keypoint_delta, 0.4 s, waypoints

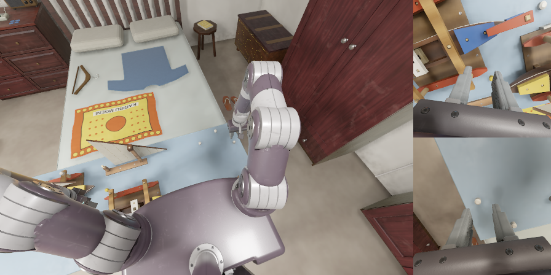R 157 789 469, 0 100 -2, -98 0 -18, 36. L -494 749 104, 0 100 0, -98 0 21, 36. Base. Head -18 60. Camera 910, 0 87 50, 100 0 0

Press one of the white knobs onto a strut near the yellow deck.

R403577597497501512501500497 L500500500500500500500500500 B500500500
